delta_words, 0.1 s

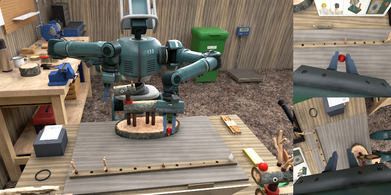R -172 445 873, -17 98 -3, -11 1 99, 30. L 96 542 767, -3 91 -41, -99 2 14, 22. Base. Camera 1556, 0 46 89, 100 -1 0

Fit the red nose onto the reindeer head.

R left 32 down 3 near 5 ccw 19 L left 37 up 29 away 21 tipright 1 close 22 B500500500
